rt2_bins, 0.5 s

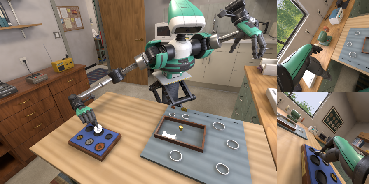R 308 -697 75, 65 23 -73, 68 25 69, 0, tips 15 39 124, 17 53 126, 7 45 62, -10 43 56, -22 42 51. L 493 27 363, 0 0 -100, -100 0 0, 96, tips 15 12 123, 21 -106 124, 4 -106 125, -13 -107 122, -28 -104 102. Base. Camera 905 -671 564, -81 31 -49, 39 92 -8

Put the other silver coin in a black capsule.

0 126 128 118 128 128 128 255 128 128 128 128 128 128 128 128 128 128 128 128 128 128 128 128 128 128 128 128 128 0 128 128 128 128 128 128 128 128 128 128 128 128 128 128 128 128 128 128
